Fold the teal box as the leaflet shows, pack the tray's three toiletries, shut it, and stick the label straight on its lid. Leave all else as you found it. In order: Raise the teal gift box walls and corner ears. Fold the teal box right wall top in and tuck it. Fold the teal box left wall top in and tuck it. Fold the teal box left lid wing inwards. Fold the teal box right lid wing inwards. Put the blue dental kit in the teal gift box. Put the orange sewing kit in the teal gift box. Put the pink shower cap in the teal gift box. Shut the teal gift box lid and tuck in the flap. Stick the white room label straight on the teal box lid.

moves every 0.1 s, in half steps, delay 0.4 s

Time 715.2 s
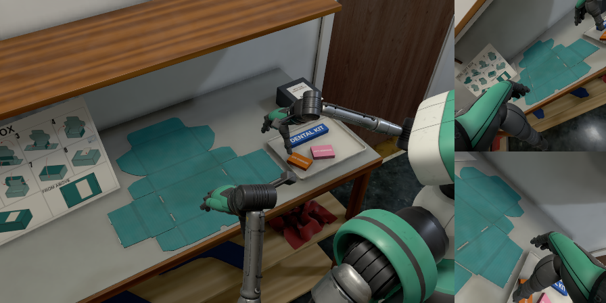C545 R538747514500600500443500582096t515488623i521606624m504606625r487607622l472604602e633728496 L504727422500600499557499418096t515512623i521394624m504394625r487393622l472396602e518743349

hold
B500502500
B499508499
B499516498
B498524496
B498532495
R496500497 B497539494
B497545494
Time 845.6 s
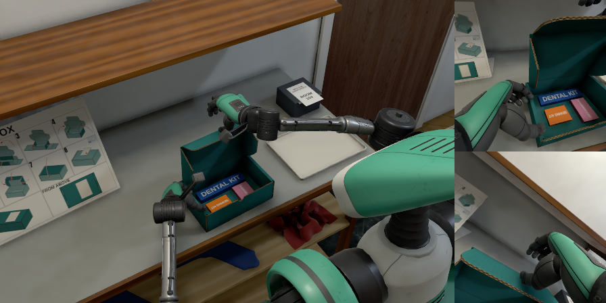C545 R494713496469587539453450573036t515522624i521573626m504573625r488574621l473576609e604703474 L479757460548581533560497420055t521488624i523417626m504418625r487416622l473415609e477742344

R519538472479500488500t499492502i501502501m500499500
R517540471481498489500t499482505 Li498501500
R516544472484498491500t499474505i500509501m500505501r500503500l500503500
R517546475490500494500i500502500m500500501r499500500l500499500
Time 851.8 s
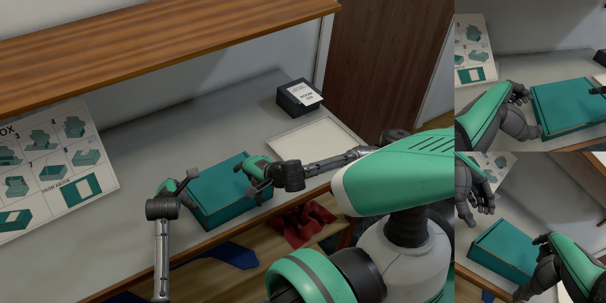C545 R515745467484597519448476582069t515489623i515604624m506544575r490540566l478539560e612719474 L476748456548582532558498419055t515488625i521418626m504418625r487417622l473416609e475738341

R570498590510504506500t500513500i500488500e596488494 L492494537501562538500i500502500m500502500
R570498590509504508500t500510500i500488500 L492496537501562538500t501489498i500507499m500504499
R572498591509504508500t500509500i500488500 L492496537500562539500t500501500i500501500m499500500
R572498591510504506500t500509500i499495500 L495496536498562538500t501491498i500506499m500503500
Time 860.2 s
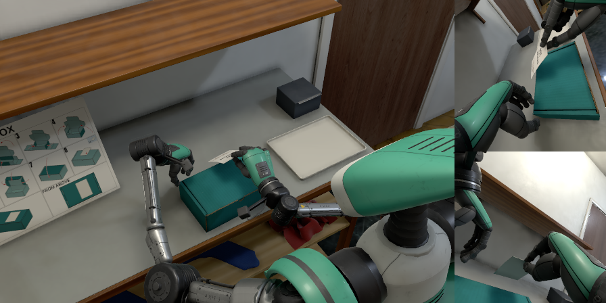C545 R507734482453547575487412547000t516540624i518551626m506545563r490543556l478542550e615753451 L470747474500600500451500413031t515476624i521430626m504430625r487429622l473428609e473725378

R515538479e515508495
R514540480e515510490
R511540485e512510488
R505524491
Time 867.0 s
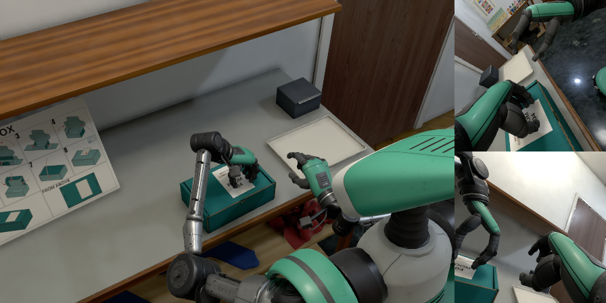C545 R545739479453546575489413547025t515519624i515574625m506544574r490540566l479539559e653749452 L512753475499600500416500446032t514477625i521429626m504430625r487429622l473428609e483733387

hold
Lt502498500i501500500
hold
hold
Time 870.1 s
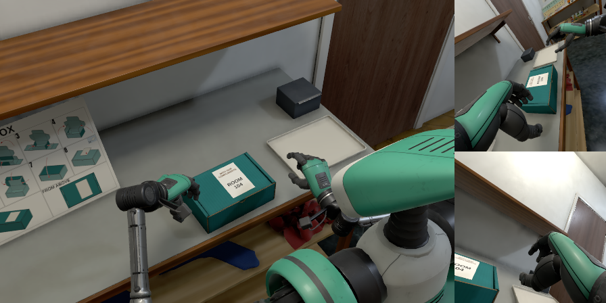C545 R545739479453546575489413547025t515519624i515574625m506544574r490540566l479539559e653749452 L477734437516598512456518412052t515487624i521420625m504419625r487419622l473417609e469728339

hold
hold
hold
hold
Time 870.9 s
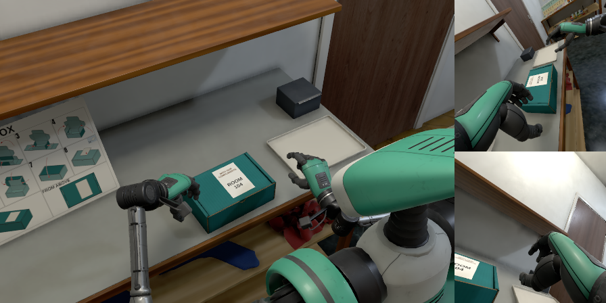C545 R545739479453546575489413547025t515519624i515574625m506544574r490540566l479539559e653749452 L477734438515598511456517412052t515487624i521420625m504419625r487419622l473417609e469728339

hold
hold
hold
hold
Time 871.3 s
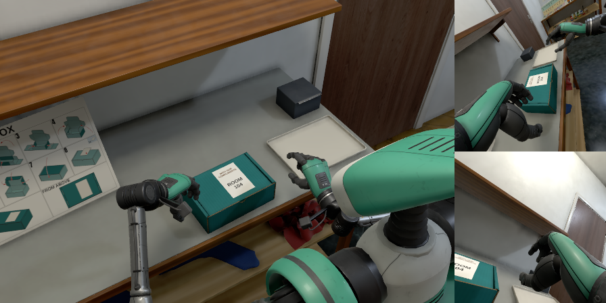C545 R545739479453546575489413547025t515519624i515574625m506544574r490540566l479539559e653749452 L477734438515598511456517412052t515487624i521420625m504419625r487419622l473417609e469728339

done
